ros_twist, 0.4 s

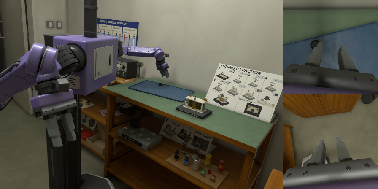R 303 -551 200, 39 -14 -91, -33 -95 1, 31. L 307 726 103, 29 41 -87, 82 -58 0, 42. Base. Camera 622 -971 511, -27 91 -32, 95 31 9

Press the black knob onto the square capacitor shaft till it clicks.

right_twist: {linear: {x: 0.000, y: 0.000, z: 0.000}, angular: {x: 0.00, y: 0.00, z: 0.00}}
right_gripper: {position: 0.031}
left_twist: {linear: {x: -0.061, y: 0.073, z: -0.064}, angular: {x: 0.07, y: -0.06, z: 0.06}}
left_gripper: {position: 0.042}
cmd_vel: {linear: {x: 0.000, y: 0.000}, angular: {z: 0.000}}
